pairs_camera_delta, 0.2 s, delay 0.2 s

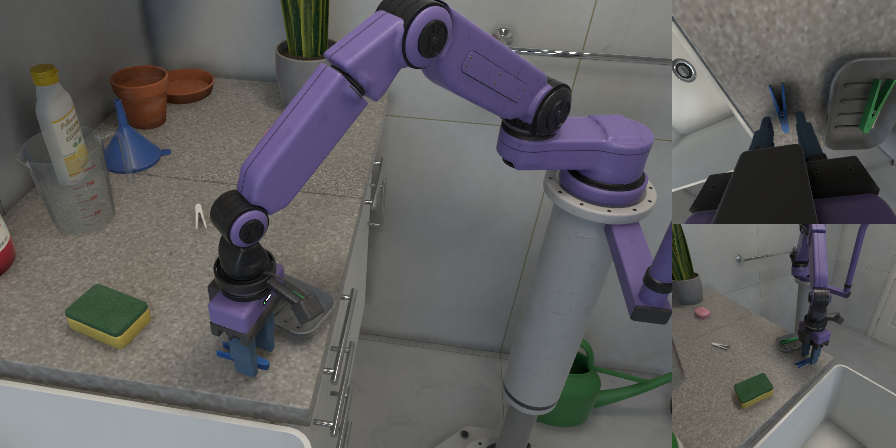R -104 165 749, -1 79 61, 39 -56 73, 34. Camera 611, 1 -79 -61

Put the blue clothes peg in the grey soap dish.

position x=+0 y=+5 z=+3 rotation rx=+0.0 ry=+0.0 rz=+0.0 grip=-34
